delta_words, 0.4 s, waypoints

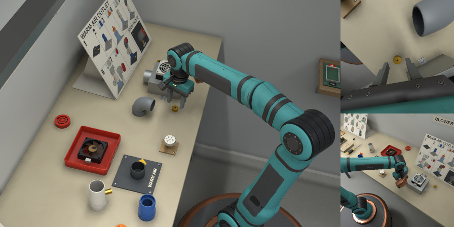R 123 1280 1319, 0 100 0, -84 -1 54, 46. Camera 1326, 6 71 70, 100 -8 0

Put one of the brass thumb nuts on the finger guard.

R right 1 down 30 tipaway 0
